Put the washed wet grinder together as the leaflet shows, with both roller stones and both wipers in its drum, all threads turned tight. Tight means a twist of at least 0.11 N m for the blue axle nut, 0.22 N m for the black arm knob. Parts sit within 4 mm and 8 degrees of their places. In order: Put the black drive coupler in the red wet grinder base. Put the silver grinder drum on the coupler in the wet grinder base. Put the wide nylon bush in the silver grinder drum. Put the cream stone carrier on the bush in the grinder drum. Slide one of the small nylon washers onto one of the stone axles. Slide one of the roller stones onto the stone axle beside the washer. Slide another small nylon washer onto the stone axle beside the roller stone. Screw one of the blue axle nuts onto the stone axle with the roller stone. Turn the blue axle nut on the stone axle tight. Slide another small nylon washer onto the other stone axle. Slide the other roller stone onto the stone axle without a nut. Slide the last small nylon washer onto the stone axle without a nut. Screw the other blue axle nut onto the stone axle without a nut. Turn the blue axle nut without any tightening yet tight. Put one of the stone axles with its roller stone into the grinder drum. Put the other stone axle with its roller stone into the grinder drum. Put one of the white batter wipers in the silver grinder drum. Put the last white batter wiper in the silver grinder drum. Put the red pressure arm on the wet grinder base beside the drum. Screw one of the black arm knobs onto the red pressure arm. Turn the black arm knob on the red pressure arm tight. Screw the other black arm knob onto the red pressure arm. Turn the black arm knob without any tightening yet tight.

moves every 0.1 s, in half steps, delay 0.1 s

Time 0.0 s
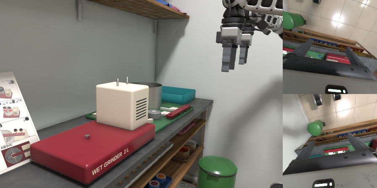C512 R618515509500600500450500413110e683474534 L570517431500600500450500413110e619482381

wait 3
R500502500e501492504 L500502500e499494496
Re500486506 Le498488493
Re502482507 Le496486492
Re500480506 Le496486492
Re499478508 Le497482490
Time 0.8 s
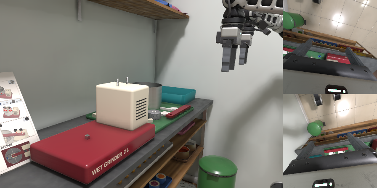C512 R618516508500600500450500413110e684472535 L570517431500600500450500413110e618480380

Re499474510 Le497480490
Re499472510 Le495478490
Re499470510 Le495476490
Re499468510 Le495474490
Re497466509 Le495472490
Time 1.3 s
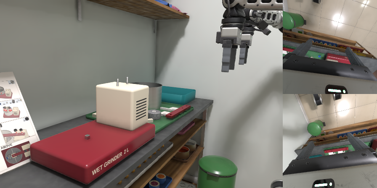C512 R618516508500600500450500413110e683465538 L570517431500600500450500413110e617474377

Re497466509 Le493472489
Re495466509 Le493472491
Re495468509 Le493472491
Re493468508 Le494472494
Re494468506 Le494472494
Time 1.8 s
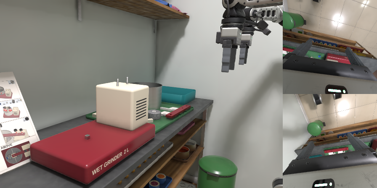C512 R618516508500600500450500413110e682455540 L570518431500600500450500413110e615466375

Re494468506 Le494472494
Re492468506 Le493472495
Re492468506 Le493472495
Re490470505 Le493472495
Re490470505 L500500500e492472497
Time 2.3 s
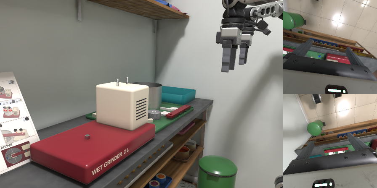C512 R618516509500600500450500413110e680447542 L570517431500600500450500413110e614459374

Re490470503 Le492470497
Re490472503 Le492472497
Re491478501 Le494478498
R500498500e494482500 Le496484499
Re496486501 L500498500e496488499
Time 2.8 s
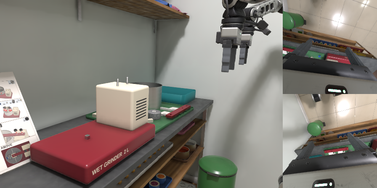C512 R618516509500600500450500413110e677439543 L570518431500600500450500413110e612451373

Le498490499
hold
hold
hold
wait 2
L499500497499500502500
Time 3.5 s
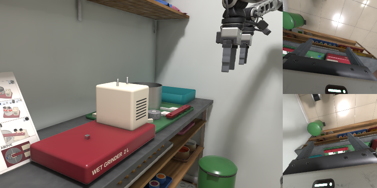C512 R618516508500600500450500413110e677437543 L570517431500600500450500413110e611449373

L497502490499500504500
L494504485497498508500
L492506480495498509500
L491506476494498511500
L489508471493498514500
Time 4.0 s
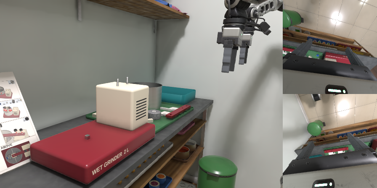C512 R618515508500600500450500413110e677437543 L569518428495600498451496413110e612450371

L488510468494498517500
L488510468493498519500
L488508468495500521500
L487508470496500524500
L488510473497500527500
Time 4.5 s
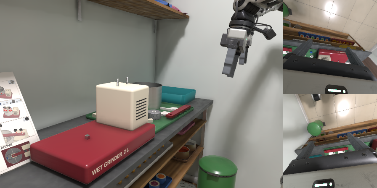C512 R618515509500600500450500413110e677437543 L566521420479597492454483413110e616452365

L488510479496504528500
L490506486500506530500
L487498500506508532500e517522470
L469476523516508539500e512520477
L453450545526510547500e511522481
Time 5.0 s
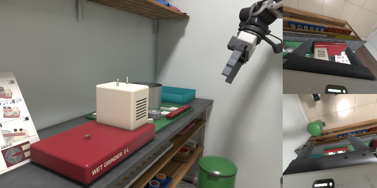C512 R618515508500600500450500413110e677437543 L563522415453588494457471415110e621458356

L450432559531514551500e509528480
L459418564535518552500e508530482
L469408570537524553500e508532482
L479400578532534554500e507536481
L488402583524548553500e503542484
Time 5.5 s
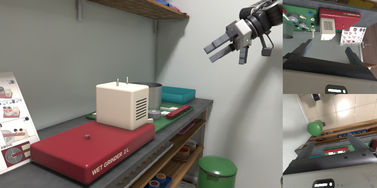C512 R618515508500600500450500413110e676437543 L551503431420555524457476413110e623465351

L502408581516556552500e503544486
L518412576508558556500e499544489
L536420572503558558500e496546492
L552430564501558559500e495546496
L558442554499554559500e495542496
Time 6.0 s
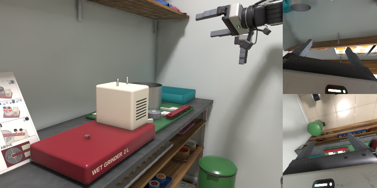C512 R618515508500600500450500413110e677437543 L554479452428509569434458438110e624475348

L560460542493552557500
L566482536487550555500
L570504535482550553500
L572526531477548549500e482534511
Re497496501 L567548525469546546500e480524514
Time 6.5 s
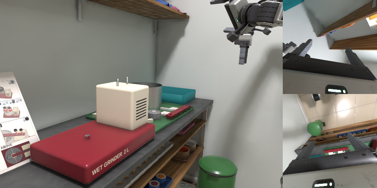C512 R618515508500600500450500413110e677437543 L571471464472490595445420475110e621486349

Re497502501 L563564520465546547500e477520517
L555578513459544545500e471516522
L544588502456540542500e476514519
L530592493453536539500e473508522
L517594482449532537500e473502524
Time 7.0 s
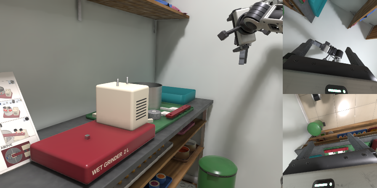C512 R618516509500600500450500413110e676437543 L587489469511522597483404523110e615491354

L501590473447528537500e476500521
L492586463448524533500e478496522
L481576457447520530500e478492520
L472564452448516528500e478488522
L465552448450512527500e479486523
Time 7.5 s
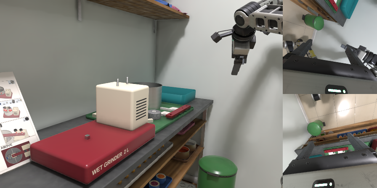C512 R618515508500600500450500413110e676437543 L587513461519569570522428565110e609491359

L462540445454510524500e483486518
L461530446454506522500e483486518
L463520449459504522500e483486518
L464512452464502519500e487486514
Re498500499 L467504455467500516500e492484512
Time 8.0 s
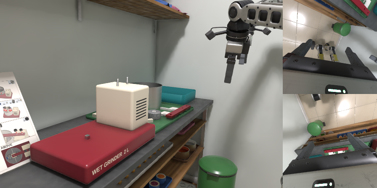C512 R618515509500600500450500413110e676437543 L577523446505594533540468586110e604487364

L471500460472498514500e492488512
L476496466477498511500e495490509
L481496474480498508500e496488505
L486496480487498508500
L491498489492500506500
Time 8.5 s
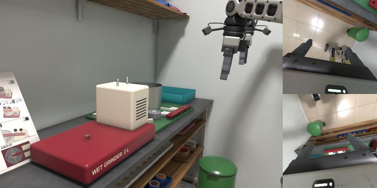C512 R618515508500600500450500413110e676437543 L570523436493599508541495591110e602484367

hold
hold
R500500500500502500464 L500500500
R500500500500514500500
R500502500500528500500
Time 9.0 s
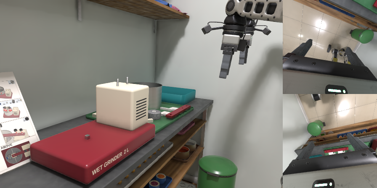C512 R618515508500600500449500414096e676437543 L569522434491599504542500591110e602483367

R500504500500544500500
R500504500500560500500e503484478
R500504500500568500500
R500504500500570500500e501494490
R500504500500570500500
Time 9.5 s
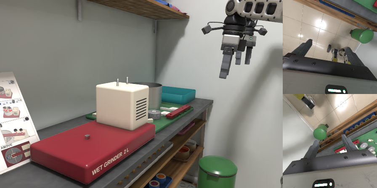C512 R618516509500600500417500445074e677434539 L569523434491599504541500591110e602483367

R500506500500568500500e497502501
R500504500500564500500
R500504500500558500500e497506508
R500502500500544500500
R500502500500528500500
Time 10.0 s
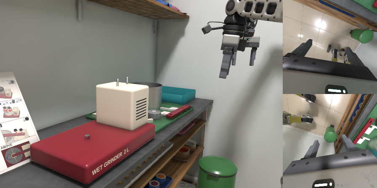C512 R618517508500600500400500503074e676434539 L569522434491599504542500591110e602483367

R500500500500514500500
R500500500
hold
hold
B501500502
B504500506
